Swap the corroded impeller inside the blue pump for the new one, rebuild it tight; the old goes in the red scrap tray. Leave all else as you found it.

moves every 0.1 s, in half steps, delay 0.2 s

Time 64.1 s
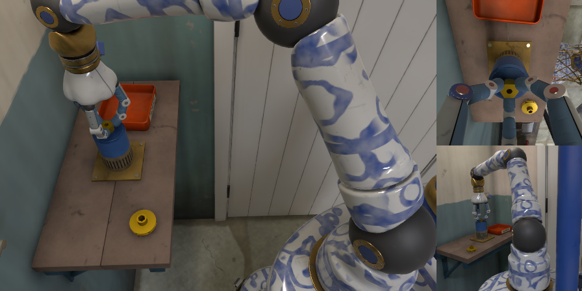C551 R442626364500600499588500453017t500484646i515508645m486508646e520551343

Rt500499500i501500500m499500500
R500496500500510500500t500499500i501501500m499501500
R500496500500548500500t500499500i501501500m499501500
R500498500501588499500t500498500i501501500m499501500
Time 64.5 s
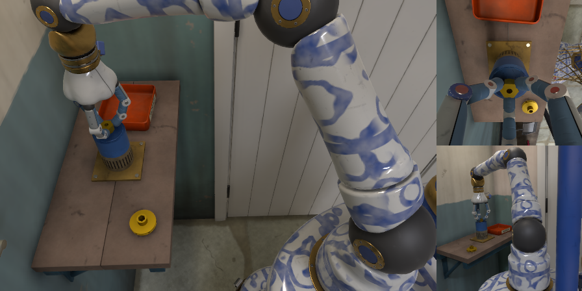C551 R442625364500600499587500450021t500482646i517509646m484509646e520551343

R499498499501606499500t500495500i504502500m496502500
R500500500503610500500t500494500i504503500m495502500
R500500500501612501500i504503500m495502500
R500500500500612500500i502502500m498501500
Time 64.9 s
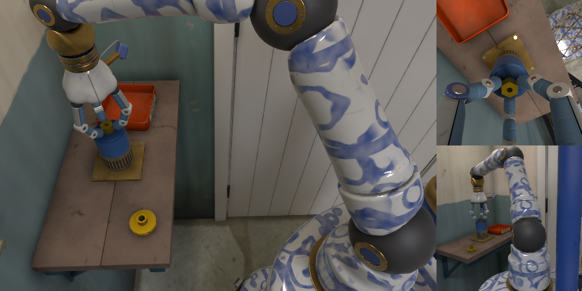C551 R442625364500600500531500405030t500477646i520511646m481511646e518549339

R500498500500610500500
R500498500501610499500
R500498500501612499500
R500500500500610500500
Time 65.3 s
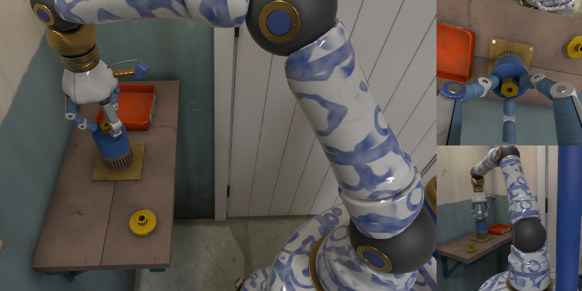C551 R442625364500600499459499409035t500475646i522512646m478512646e517548335

R500500500500610500500
R500500500501610499500
R500500500501612499500e494498489
R501500499501610499500
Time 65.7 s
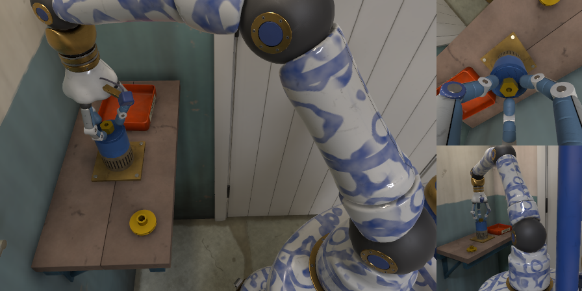C551 R442625364500600499405500469035t500475646i522513646m478513646e515547331

R503500500500610500500
R500500500501612501500
R500498500503610500500
R500498500501610499500
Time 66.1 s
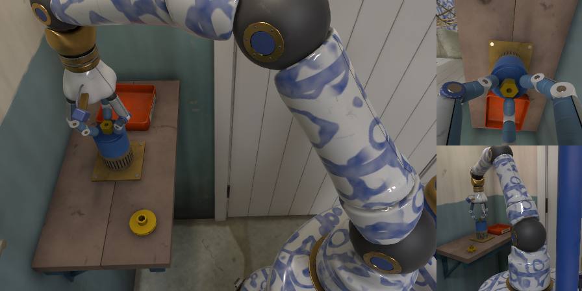C551 R442625364500600499419500559035t500475646i522513646m478513646e513547327

R499500499500610500500
R500500500500612500500
R500500500501610499500
R500500500501610499500
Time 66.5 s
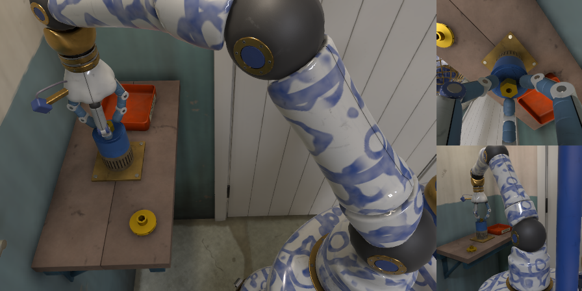C551 R442625364500600499490501599035t500475646i522513646m478513646e511547323

R500500500503610500500
R500500500503612500500
R500500500500610500500
R500498500500610500500e494502489
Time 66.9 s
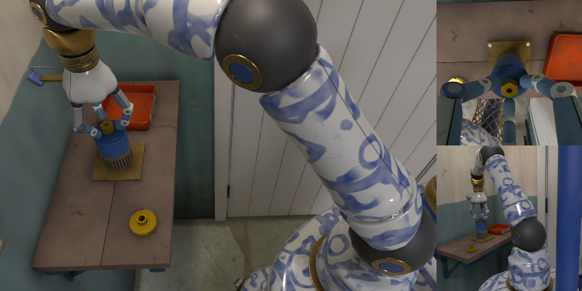C551 R442625364500600500567500575035t500475646i522513646m478513646e508548319

R500498500501610499500
R500500500501610499500
R500500500503612500500
R501500499503604500500
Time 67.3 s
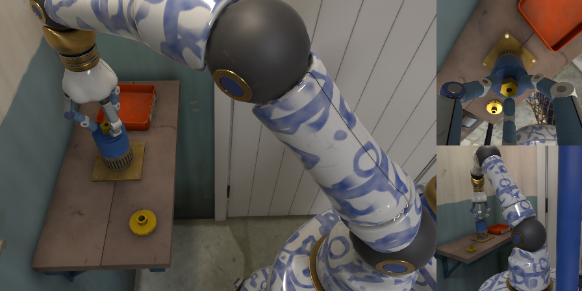C551 R442625364500600499599500511035t500475646i522513646m478513646e507549318

R501500499500562500500
R500500500500522500500
R499498501500504500500
R500498500
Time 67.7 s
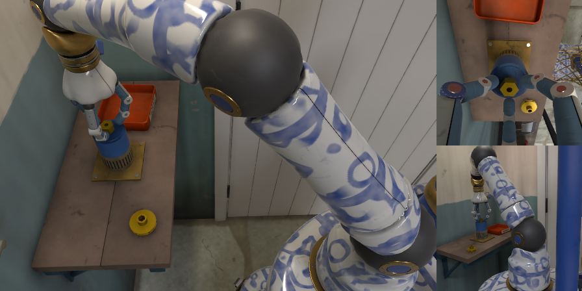C551 R442625364500600500588500453035t500475646i522513646m478513646e505549314

Rt500502500i499499500m502499500
R500500500500498500500t500508500i494496500m506496500
R500500500t500511500i491495500m509495500
Rt500511500i490495500m509495500
Rt500502499i497499499m503498499
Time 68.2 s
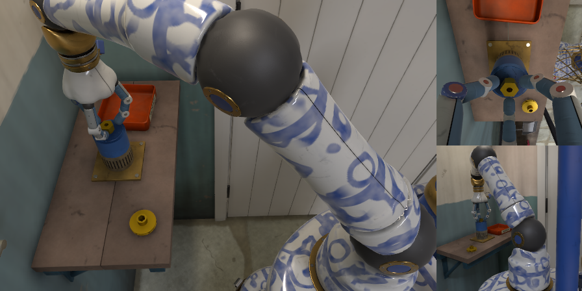C551 R442625364500600500588500453027t500479646i519511646m482511646e505550314

Rt500507495i490494493m511494493
R500502500500492500500t500515491i481489487m519489487
R500500500500456500500t500518490i478487485m522488485
R500498500500416500500t500511495i486491492m515492492
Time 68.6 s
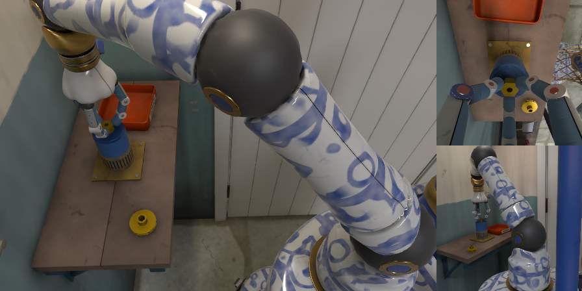C551 R442625364500600500589500454019t500483646i515509646m485508646e505550314

R500498500499398501500t500512494i485491491m515492491
R501498501499394501500t500513493i483489489m518490489
R500498500500394500500t500515492i481488488m520489487
R500498500500396500500t500516491i480488487m521488486
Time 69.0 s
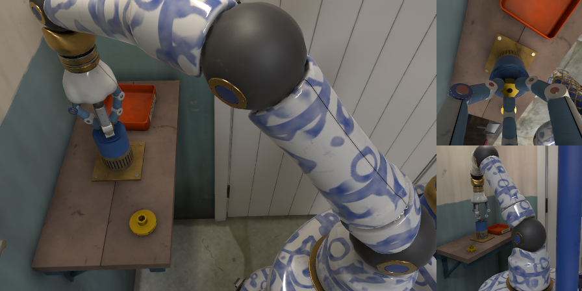C551 R442625364500600499599500514018t500484645i515509645m485508646e507548317

R500498500499396501500
R500498500497394500500
R500498500499394499500
R500498500500394500500
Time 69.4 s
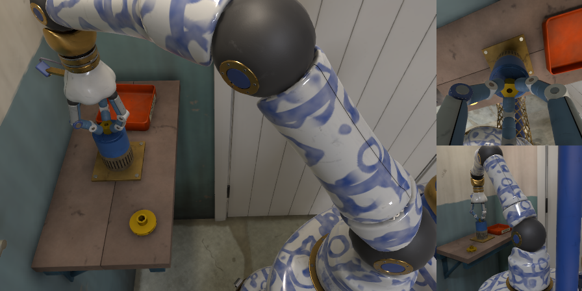C551 R442625364500600500567500574017t500484645i515509645m485508645e509548319

R500498500499396501500
R499498501499396501500e513498524
R499498501499396501500
R500498500497394500500
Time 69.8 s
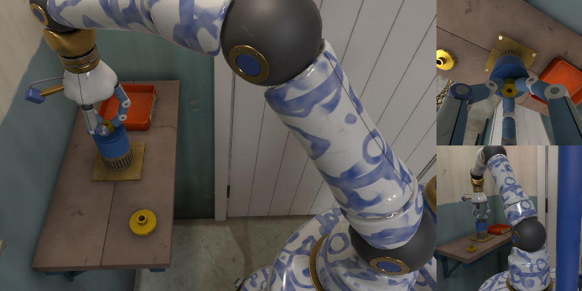C551 R442625364500600500485500599017t500484645i515509645m485508645e511547324

R500498500499394499500i481487488m522490487
R500498500500394500500
R500498500499396501500
R499498499497396500500
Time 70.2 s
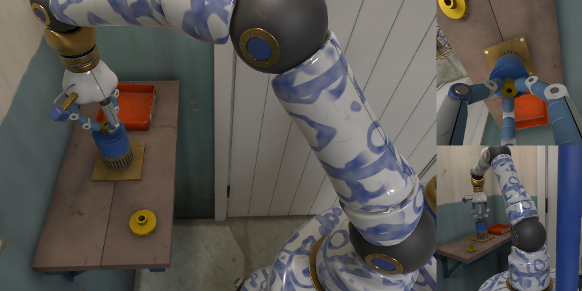C551 R442625364500600500418500558017t500483645i515508645m485508645e513547328

R499498499500394500500
R500498500500394500500
R500500500497396500500
R500500500497394500500
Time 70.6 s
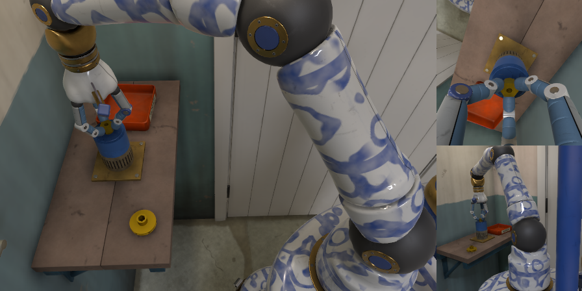C551 R442625364500600500400500493017t500483645i515508645m486508645e514547330

R500500500500394500500
R500500500500396500500
R500500500500394500500i480488487m520488487
R500500500500396500500e509506522
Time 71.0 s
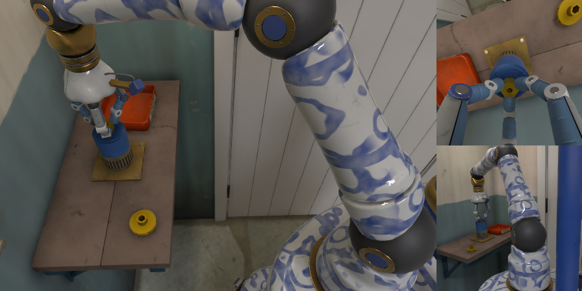C551 R442625364500600500444500417017t500483645i515508645m486508645e516548334

R500500500499396499500
R500500500497394500500
R500500500499394501500
R500500500500396500500
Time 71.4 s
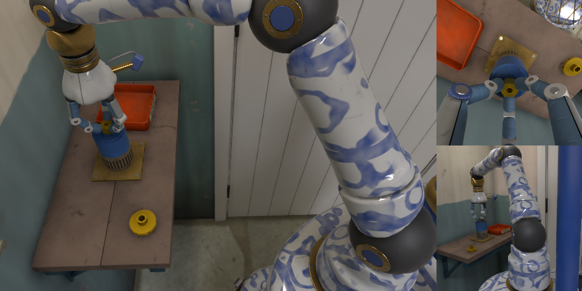C551 R442625364500600500519499402017t500484645i515508645m486508645e518549339

R500500500500396500500
R500500500499400501500
R500496500499438501500
R499494501500478500500
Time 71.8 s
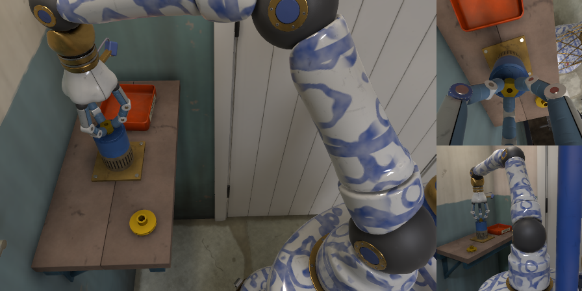C551 R442625364500600500583500444017t500484645i515508645m486508645e520550343

hold
R500494500500500500500
hold
hold
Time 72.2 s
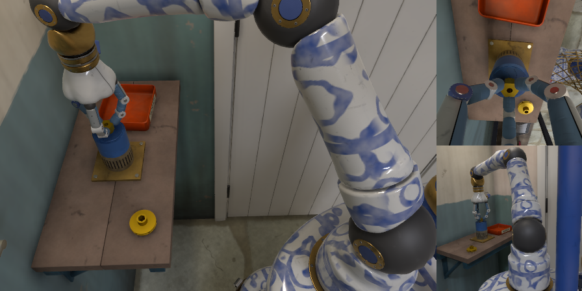C551 R442625364500600499592500460017t500484645i515508645m486508645e520551343

Rt500508496i490493494m511494494
R499496501500502500500t500499500i499500500m501500500
Ri501500500m499500500
R500498500500510500500t500498500i501500500m499500500
R500500500500548500500t500498500i501500499m499500499
R500502500500588500500t500497500i502501499m498500499
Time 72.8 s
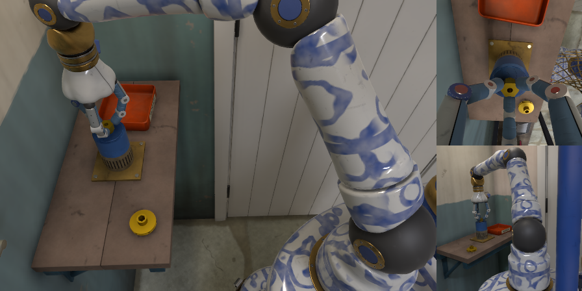C551 R442624364500600499591500459022t500482645i517509646m484510646e520551343

R500500500503606500500t500497500i503502500m497501499
R500500500501610499500
R501500499500612500500
R501500499500610500500t500499500m498501500
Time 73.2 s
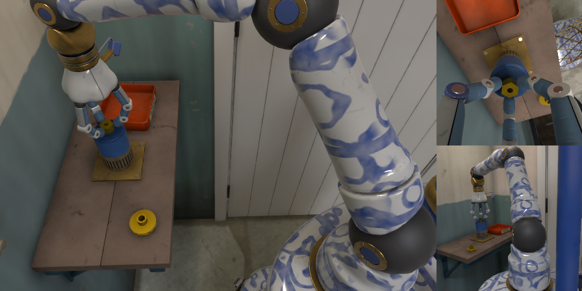C551 R442625364500600500557500418027t500479645i519510645m482510646e519549340

R500498500501610499500t500498501i501501501m498501501
R500498500501612499500t500498501m498501501e493498487
R500500500501612499500t500498501m499501501
R500500500500602500500i501501500
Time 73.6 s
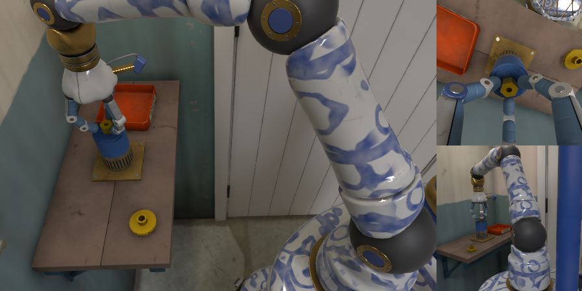C551 R442625364500600499477499403030t500478646i520511646m480511645e517548336

R499500499501562501500t500499500
R500500500500522500500t500499500
hold
R501500501500500500500
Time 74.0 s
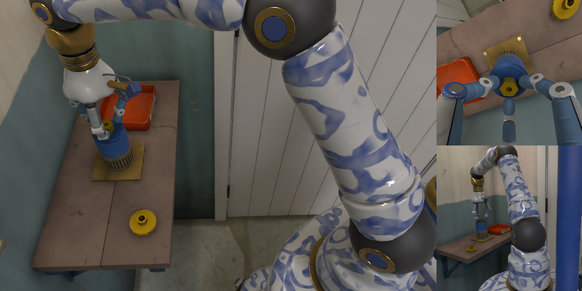C551 R442625364500600500420500441033t500476646i522512646m479512646e516548333

hold
hold
Rt500502500i498499500m502499500
R500500500500498500500t500508500i493496500m507496500
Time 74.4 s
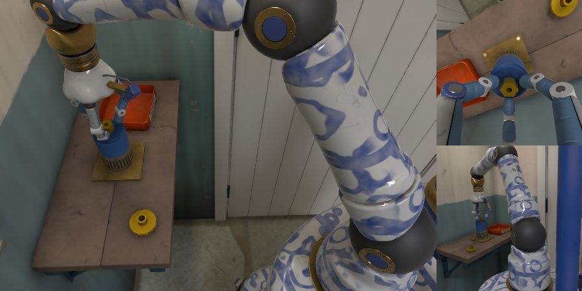C551 R442625364500600499419499441034t500475646i522512646m479512646e516547333

Rt500512500i490494500m510494500
Rt500504500i497498500m503499500
Rt500504497i493496496m507496496
R501500499500492500500t500511493i485491490m515491490
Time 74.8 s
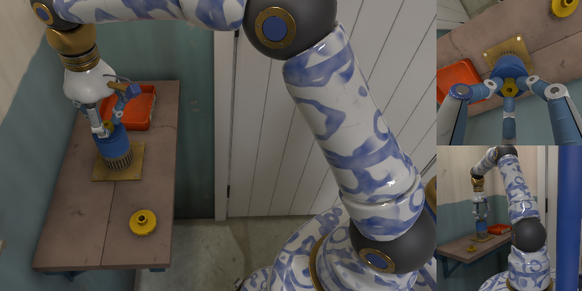C551 R442625364500600499420499440020t500482647i516509647m484509647e516547333

R501500499500454500500t500518490i477487485m522487485
R500498500500412500500i479488486m522488486
R500496500500394500500
R500496500500388500500i480487487
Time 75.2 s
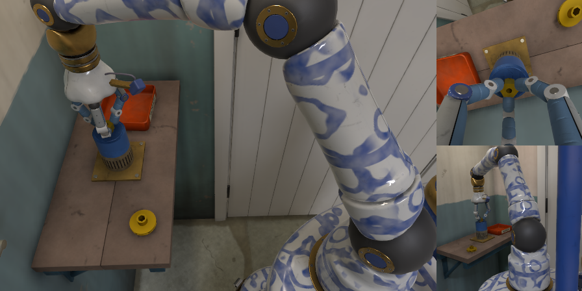C551 R442625364500600500444500417017t500483645i514509645m485507645e516548334

R500500500499390499500
R500500500499388499500
R500500500499388501500
R500500500499388501500
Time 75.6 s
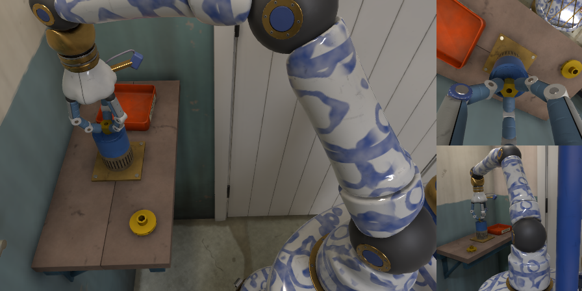C551 R442625364501600500524500403017t500483645i514508645m486508645e518549338

R500500500500390500500e509510525
R500498500500398500500
R500496500499438501500
R500494500499478501500
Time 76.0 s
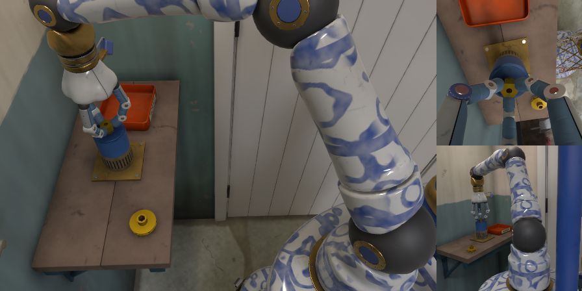C551 R442625364500600500587500451017t500483645i514508645m486508645e520551343

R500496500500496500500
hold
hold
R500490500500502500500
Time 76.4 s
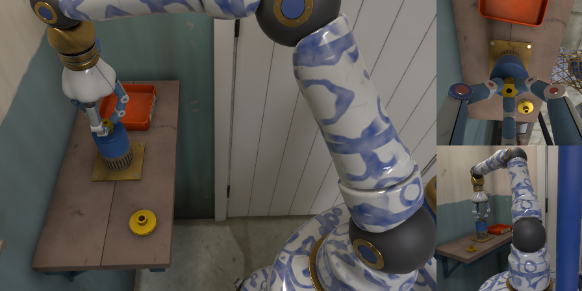C551 R442624364500600500592500460017t500483645i514508645m486508645e520551343

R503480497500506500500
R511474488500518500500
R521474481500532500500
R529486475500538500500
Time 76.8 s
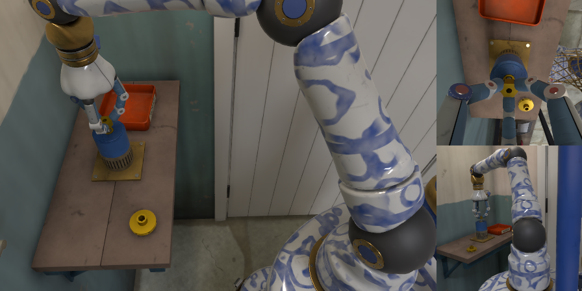C551 R443621363500600500589500454017t500483645i514508645m486508645e521549342

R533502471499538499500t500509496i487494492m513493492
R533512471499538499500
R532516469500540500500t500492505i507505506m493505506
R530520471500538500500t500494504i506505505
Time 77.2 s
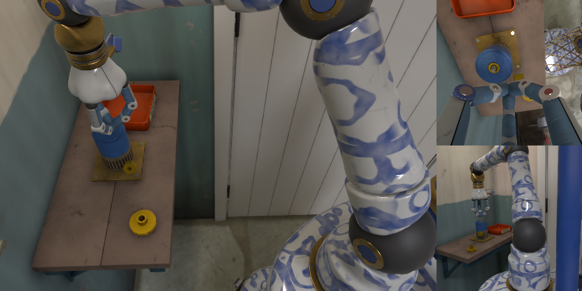C551 R450620357500600499572500431000t500492642i506502641m495502641e527543336

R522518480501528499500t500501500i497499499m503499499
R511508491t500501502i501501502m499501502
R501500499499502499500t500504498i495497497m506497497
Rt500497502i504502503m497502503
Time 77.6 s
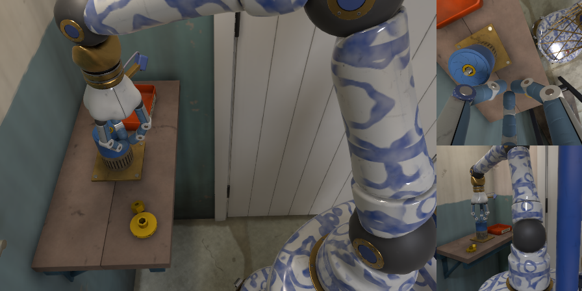C551 R454623353500600500557500418004t500489645i508504644m492504644e530540332

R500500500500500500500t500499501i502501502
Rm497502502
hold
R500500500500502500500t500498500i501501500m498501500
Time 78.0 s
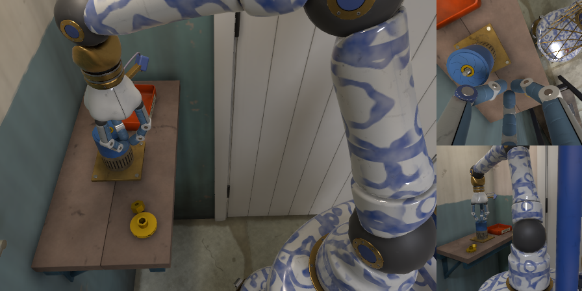C551 R454623352500600500556500417007t500488646i510505646m491506647e530540332

R500500500500536500500t500493500i506504500m493504500
R500500500501580501500t500487500i511507500m489506500
R500498500501604501500t500484500i515509500m486508500
R500498500500608500500t500483500i516509500m484509500
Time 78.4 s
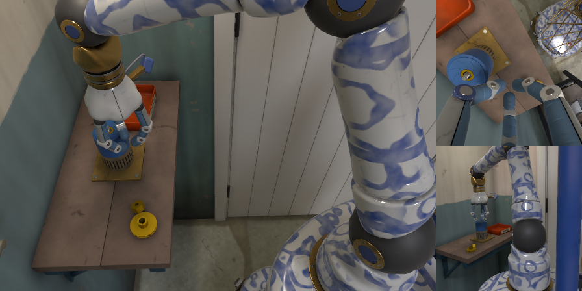C551 R454624353500600500531500405020t500481647i515509646m485509646e530539330

R497490503500584500500t500483500i516509500m483509500
R492482509501556499500t500482500i516509500m483510500
R483482515501542499500t500487500i513507500m487507500
R476488519500538500500t500492500
